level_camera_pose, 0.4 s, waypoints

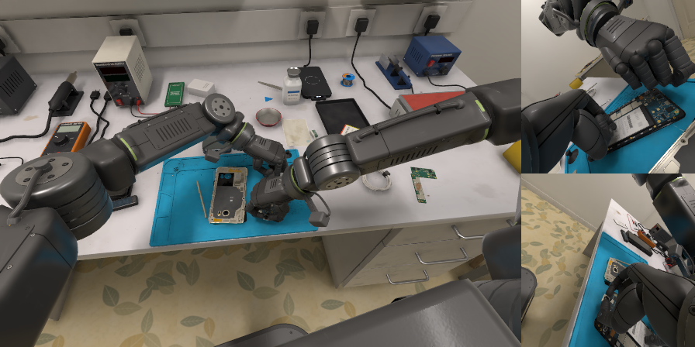R 11 472 249, -1 100 -5, -98 0 20, 2, tips 15 29 91, 15 49 91, 5 38 53, -9 36 47, -18 35 43. L 36 477 352, 25 96 -16, -94 28 22, 0, tips 17 -37 67, 14 -40 105, 5 -36 62, -8 -34 55, -18 -32 50. Base. Head -17 52. Camera 494, 0 79 61, 100 0 0
R503618312499600495402500520002t500500500i500500500m500500500r500500500l500500500 L509619338525596484406528522000t500500500i500500500m500500500r500500500l500500500 B500500500 E500500

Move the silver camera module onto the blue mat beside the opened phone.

R502623310499600494401500514000t501511494i502489493l501500501 L509621338524596484406527522000i500503499l499500501 E499500
